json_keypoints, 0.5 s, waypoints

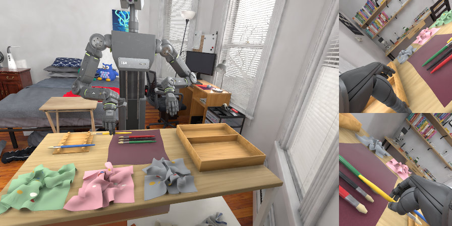R 454 -128 57, 14 0 -99, 99 -2 14, 7, tips 12 28 105, 20 47 106, 5 48 105, -8 34 52, -18 33 47. L 360 197 128, 26 0 -97, -97 0 -26, 81, tips 13 10 103, 18 -89 104, 3 -90 105, -11 -90 102, -24 -88 86. Base. Camera 1273 -71 499, -89 26 -37, 25 96 8
{"right": {"points": [436.5, -127.7, 175.8, 440.1, -127.9, 55.1, 467.0, -128.4, 59.0], "thumb": [12.3, 27.6, 104.5], "index": [20.0, 47.0, 105.9], "middle": [5.5, 47.8, 105.2], "ring": [-8.2, 33.8, 51.9], "little": [-18.0, 32.9, 46.7]}, "left": {"points": [328.8, 196.5, 243.6, 311.2, 196.8, 114.7, 408.4, 196.9, 140.7], "thumb": [12.6, 10.4, 103.3], "index": [17.7, -89.1, 104.2], "middle": [3.3, -89.6, 105.2], "ring": [-10.5, -90.1, 102.1], "little": [-23.6, -87.9, 85.7]}, "base": [0.0, 0.0, 0.000]}

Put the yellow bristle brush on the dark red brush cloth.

{"right": {"points": [436.3, -33.8, 178.2, 433.4, -33.5, 57.8, 453.4, -34.0, 59.0], "thumb": [14.3, 32.6, 103.5], "index": [19.4, 44.3, 105.1], "middle": [5.3, 46.0, 104.8], "ring": [-8.2, 34.8, 50.9], "little": [-18.0, 33.9, 45.7]}, "left": {"points": [329.0, 196.9, 243.5, 311.3, 197.1, 114.6, 408.5, 197.1, 140.6]}, "base": [-0.1, 0.0, 0.000]}
